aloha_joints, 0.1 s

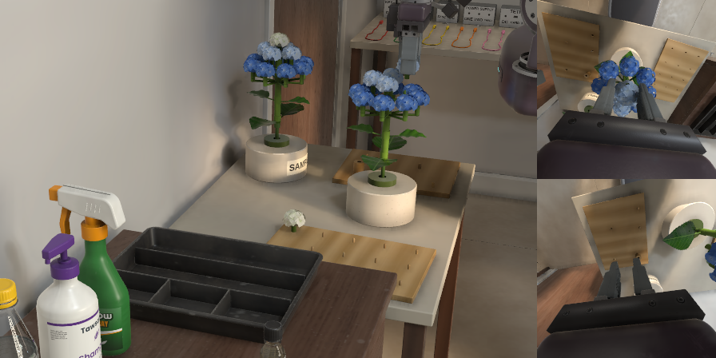R joints 4 12 35 113 0 21 -4, 357 -211 979, -1 0 -100, 0 100 0, 25. L joints -36 7 31 109 1 33 36, 319 -4 1036, 0 -1 -100, -1 100 -1, 39. Torso joints 784. Base. Camera 88 1640 1446, 28 -89 -37, -95 -30 2
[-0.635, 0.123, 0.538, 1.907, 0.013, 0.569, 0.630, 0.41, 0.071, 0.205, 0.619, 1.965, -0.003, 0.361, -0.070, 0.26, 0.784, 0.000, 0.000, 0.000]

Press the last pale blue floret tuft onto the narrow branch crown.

[-0.656, 0.153, 0.547, 1.892, -0.061, 0.564, 0.714, 0.00, 0.071, 0.205, 0.619, 1.964, -0.003, 0.361, -0.070, 0.26, 0.784, 0.000, 0.000, 0.000]
